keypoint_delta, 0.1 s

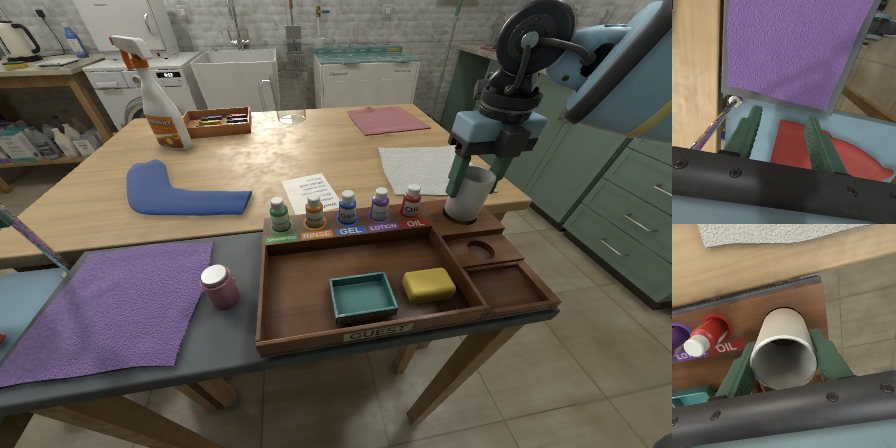R 231 243 363, -1 100 0, 99 1 17, 58. L -388 188 190, 0 100 -1, 16 -1 -99, 49. Base. Head -9 42. Camera 337, 0 67 74, 100 0 0

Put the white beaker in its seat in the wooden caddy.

R499505498504500501496500499 L500500500500500500500500500 B500500500
